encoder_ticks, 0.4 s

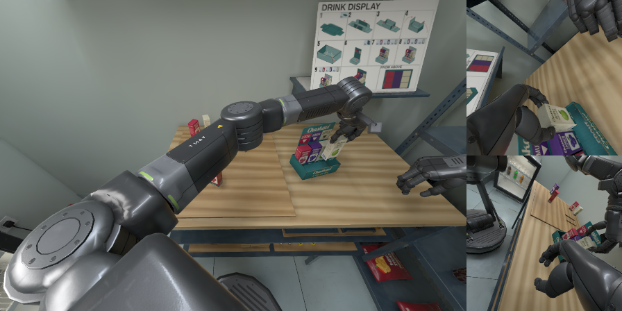R joints 85 24 -62 31 102 -103 -95, 587 -249 133, 0 -1 -100, -26 97 -1, 31, tips 15 24 124, 24 70 126, 7 70 126, -10 40 66, -22 39 60. L joints 91 1 -80 44 70 -60 0, 682 -21 165, 13 18 -98, -76 65 2, 43, tips 15 -16 124, 24 -74 126, 6 -74 125, -10 -42 56, -22 -42 51. Torso joints 309. Base. Head 35 43. Camera 77 45 543, 58 41 -70, 57 -82 -2
3015,2325,1345,2395,3204,879,964,31,15,24,124,24,70,126,7,70,126,-10,40,66,-22,39,60,3088,2064,1136,2548,2842,1360,2048,43,15,-16,124,24,-74,126,6,-74,125,-10,-42,56,-22,-42,51,309,0,0,2048,2441,2539

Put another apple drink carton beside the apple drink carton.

3015,2324,1345,2395,3204,879,964,31,15,24,124,23,70,126,7,70,126,-10,40,66,-21,39,59,3069,2065,1132,2545,2831,1379,2040,29,16,-32,122,23,-65,124,6,-68,124,-11,-42,56,-21,-41,51,309,0,0,2048,2440,2539
